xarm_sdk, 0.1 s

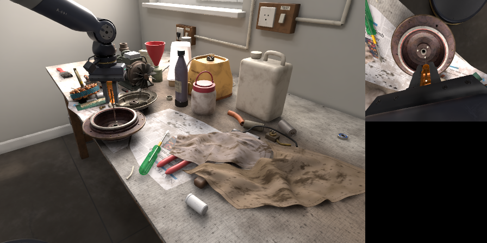R 585 49 127, -1 0 -100, -82 57 0, 19. Base. Camera 356 -702 461, 50 71 -49, 82 -57 0
arm.set_servo_cartesian([584.7, 48.8, 127.0, 179.7, -0.2, -124.7])
arm.set_gripper_position(147)
base.move(0.0, 0.0, 0.0)

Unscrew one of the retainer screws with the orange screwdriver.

arm.set_servo_cartesian([584.6, 50.0, 127.2, 179.8, -0.3, -154.3])
arm.set_gripper_position(2)
